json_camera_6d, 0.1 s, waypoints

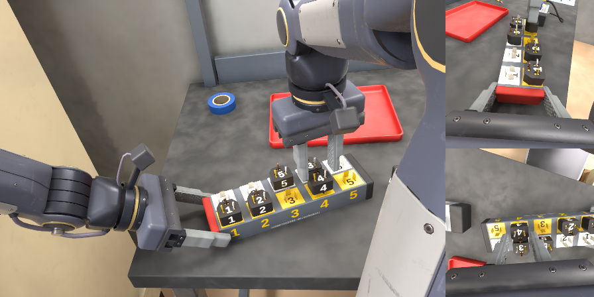R 140 26 569, 17 75 64, -96 28 -8, 37. L -13 110 606, 88 20 43, 24 59 -77, 75. Camera 489, -17 -75 -63
{"right": {"position": [0.140, 0.026, 0.569], "rotation": [0.243, 0.594, -0.767, -0.955, 0.285, -0.082], "gripper": 0.037}, "left": {"position": [-0.013, 0.110, 0.606], "rotation": [0.406, -0.782, -0.474, 0.242, 0.592, -0.769], "gripper": 0.075}}

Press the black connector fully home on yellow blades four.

{"right": {"position": [0.141, 0.027, 0.569], "rotation": [0.234, 0.595, -0.769, -0.956, 0.283, -0.072], "gripper": 0.023}, "left": {"position": [-0.011, 0.112, 0.608], "rotation": [0.413, -0.778, -0.473, 0.241, 0.594, -0.767], "gripper": 0.065}}
